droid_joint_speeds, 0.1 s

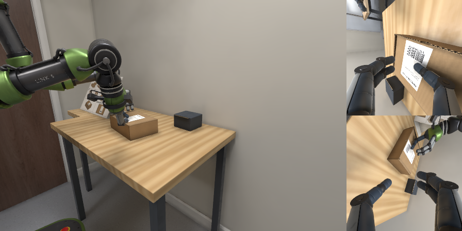R joints 18 -17 126 17 -102 -67, 418 -181 174, 51 68 -53, 32 42 85, 53, tips 0 -36 146, 12 35 147, -12 34 147. L joints -6 5 94 13 -96 -75, 513 40 109, 11 -79 -60, -7 60 -80, 39, tips 0 29 145, 12 -28 147, -12 -27 147. Torso joints 668. Base. Camera 197 -757 325, 58 77 -28, 80 -60 0

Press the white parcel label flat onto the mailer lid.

[0.00, 0.00, 0.00, 0.00, 0.00, 0.00, 0.58, 0.000, 0.000, 0.000, 0.000, 0.000, 0.000, 0.000, 0.000, 0.000, -0.01, 0.00, 0.13, 0.00, -0.13, 0.03, 0.68, 0.000, 0.000, 0.000, 0.000, 0.000, 0.000, 0.000, 0.000, 0.000, 0.000, 0.000, 0.000, 0.00]
